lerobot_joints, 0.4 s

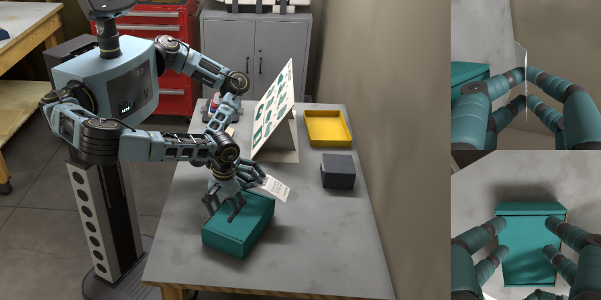R joints 102 27 -114 85 103 -73 -127, 518 -117 975, 0 0 -100, -100 -2 0, 40, tips 19 -28 131, 19 28 131, -19 28 131, -19 -28 131. L joints 63 28 -110 108 -20 -96 -67, 524 99 943, 96 17 -21, 21 3 98, 0, tips 19 5 130, 19 -6 130, -19 -4 130, -19 6 131. Torso joints 750. Base. Camera 983 -893 1826, -42 70 -58, 86 50 -1
{"right_j1.pos": 102.3, "right_j2.pos": 26.9, "right_j3.pos": -114.2, "right_j4.pos": 85.5, "right_j5.pos": 102.9, "right_j6.pos": -72.9, "right_j7.pos": -126.7, "right_grip.pos": 36, "right_thumb_x.pos": 18.7, "right_thumb_y.pos": -28.1, "right_thumb_z.pos": 131.2, "right_index_x.pos": 18.6, "right_index_y.pos": 28.2, "right_index_z.pos": 131.2, "right_middle_x.pos": -18.6, "right_middle_y.pos": 27.8, "right_middle_z.pos": 130.9, "right_ring_x.pos": -18.6, "right_ring_y.pos": -28.3, "right_ring_z.pos": 130.9, "left_j1.pos": 63.2, "left_j2.pos": 27.9, "left_j3.pos": -110.4, "left_j4.pos": 108.1, "left_j5.pos": -19.9, "left_j6.pos": -95.9, "left_j7.pos": -67.1, "left_grip.pos": 0, "left_thumb_x.pos": 18.9, "left_thumb_y.pos": 5.3, "left_thumb_z.pos": 130.1, "left_index_x.pos": 18.6, "left_index_y.pos": -5.6, "left_index_z.pos": 129.8, "left_middle_x.pos": -18.6, "left_middle_y.pos": -4.3, "left_middle_z.pos": 130.3, "left_ring_x.pos": -18.6, "left_ring_y.pos": 6.4, "left_ring_z.pos": 130.9, "t1.pos": 750.0, "forward.pos": 0.0, "left.pos": 0.0, "turn_left.pos": 0.0}

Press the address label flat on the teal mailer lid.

{"right_j1.pos": 100.1, "right_j2.pos": 20.3, "right_j3.pos": -112.2, "right_j4.pos": 75.8, "right_j5.pos": 104.0, "right_j6.pos": -74.4, "right_j7.pos": -129.1, "right_grip.pos": 36, "right_thumb_x.pos": 18.7, "right_thumb_y.pos": -28.2, "right_thumb_z.pos": 131.2, "right_index_x.pos": 18.6, "right_index_y.pos": 27.7, "right_index_z.pos": 131.1, "right_middle_x.pos": -18.6, "right_middle_y.pos": 27.9, "right_middle_z.pos": 130.8, "right_ring_x.pos": -18.6, "right_ring_y.pos": -28.4, "right_ring_z.pos": 130.8, "left_j1.pos": 59.3, "left_j2.pos": 11.2, "left_j3.pos": -110.8, "left_j4.pos": 102.1, "left_j5.pos": -21.6, "left_j6.pos": -98.8, "left_j7.pos": -71.0, "left_grip.pos": 0, "left_thumb_x.pos": 18.9, "left_thumb_y.pos": -8.6, "left_thumb_z.pos": 122.9, "left_index_x.pos": 18.6, "left_index_y.pos": 13.5, "left_index_z.pos": 118.8, "left_middle_x.pos": -18.6, "left_middle_y.pos": 18.1, "left_middle_z.pos": 116.5, "left_ring_x.pos": -18.6, "left_ring_y.pos": -16.3, "left_ring_z.pos": 117.3, "t1.pos": 750.0, "forward.pos": -0.2, "left.pos": -0.1, "turn_left.pos": 0.0}
